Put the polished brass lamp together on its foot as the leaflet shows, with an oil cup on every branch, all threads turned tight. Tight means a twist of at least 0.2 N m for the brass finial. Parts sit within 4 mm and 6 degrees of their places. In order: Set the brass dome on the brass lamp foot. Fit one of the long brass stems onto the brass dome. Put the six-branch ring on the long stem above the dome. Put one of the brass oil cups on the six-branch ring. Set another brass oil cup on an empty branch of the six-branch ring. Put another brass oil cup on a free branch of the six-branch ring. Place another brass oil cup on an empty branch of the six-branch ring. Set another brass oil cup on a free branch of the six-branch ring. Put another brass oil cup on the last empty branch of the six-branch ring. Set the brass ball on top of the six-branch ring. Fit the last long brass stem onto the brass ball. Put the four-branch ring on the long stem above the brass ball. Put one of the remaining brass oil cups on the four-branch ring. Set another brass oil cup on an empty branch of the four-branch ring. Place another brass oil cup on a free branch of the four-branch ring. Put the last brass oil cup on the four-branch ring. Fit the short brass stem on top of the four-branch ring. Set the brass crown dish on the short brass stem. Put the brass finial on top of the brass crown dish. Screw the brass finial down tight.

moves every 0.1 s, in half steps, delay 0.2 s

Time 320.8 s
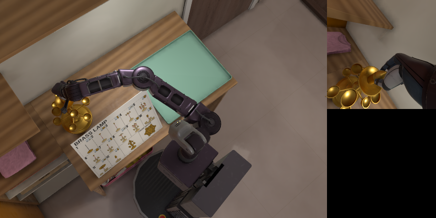C572 R414841375499600500416500554008t512525604i513552605m506538552r492535547l482535543e500797382

R498496496500542497500
R500496497500528500500
hold
hold
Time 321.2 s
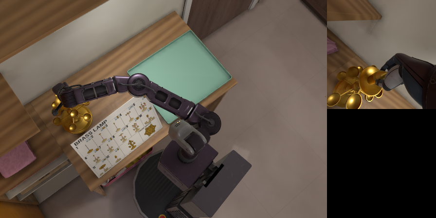C572 R414841375500600500435500576007t509525604i513552605m506538552r492535547l482535543e496797374

Rt512535482r499501500
hold
R500496497500508497500
R500496497500520497500
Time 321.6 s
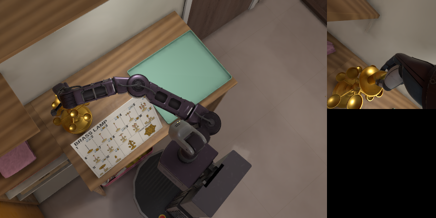C572 R414841375499600500436499577007t509525604i513552605m506538552r491536547l482535543e496797374

R500496497501522498500
R500496497500514500500
hold
hold
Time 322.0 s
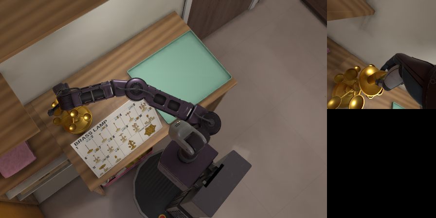C572 R414841375500600501445499584007t510525604i513552605m506538552r491536547l482535543e494798370

R500500497500500500500
Rt513535482i507470483
hold
hold
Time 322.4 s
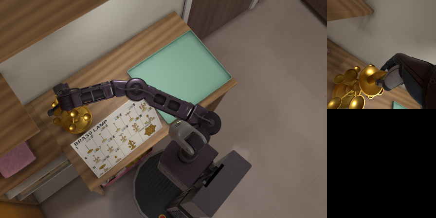C572 R414841375498600500446499584007t510525604i513552605m506538552r491536547l482535543e494798370

R500498497t511531485i506474487
Rt504514496i502488496
R497494497500502497500t499499500i500501500
Rt500497500i500503500
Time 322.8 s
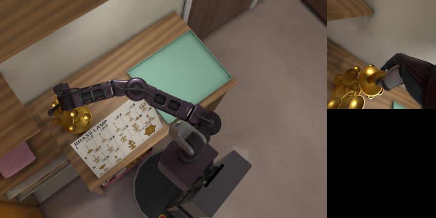C572 R414841375499600500446499584008t511525604i513552605m506538552r491536547l482535543e494798370

R500496497t501496500i500504500
Rt503494500i500509500m500499504r500498502l500500501
R503498497498500499500t503494500i500509500m500499505r500498503l500498504
Rt502497500i500505500r500498506l500499503
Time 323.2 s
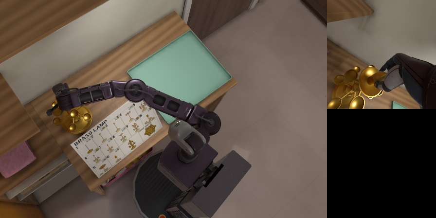C572 R414840375499600500447499584016t511519604i513557605m506538553r491536548l482535543e494798369

Rm500500504
R501498498m500498506l501499503
R501494498501498498500m500499506r500500502
R500494497500482500500m499500506l501499503
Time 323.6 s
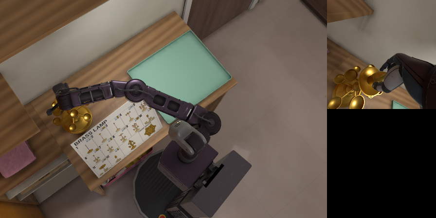C572 R414840375500600500447500584021t513516604i513562605m506537557r491534553l481534546e494798369

R500496497500458500500m499501505r500500502
R501498498500432500500m499502504
R501500498500412500500
R501500498500400500500t500501500m500501500e536514562
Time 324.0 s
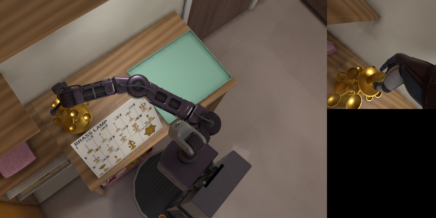C572 R414839375500600500431500572021t513516604i513562605m505536564r491533555l482532549e496797373

R501500498500396500500m500500499
R501498498497396500500m500500498
R501498498497398500500
R500500497499416502500m501500498e483518477
